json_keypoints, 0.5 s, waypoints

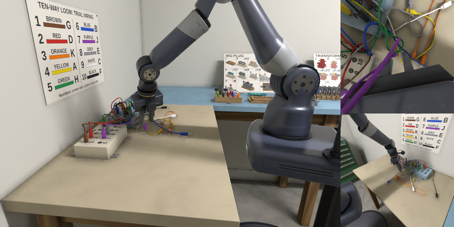R 555 67 59, 21 -30 -93, -64 -76 10, 29. Base. Camera 193 771 349, 33 -89 -32, -94 -35 -1
{"arm": {"points": [530.2, 102.8, 171.0, 570.7, 85.7, 56.7, 539.6, 48.4, 61.7]}, "base": [0.0, 0.0, 0.000]}

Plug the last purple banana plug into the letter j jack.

{"arm": {"points": [521.2, 123.9, 141.8, 573.2, 87.8, 37.0, 543.8, 50.1, 46.8]}, "base": [-0.1, 0.0, 0.000]}
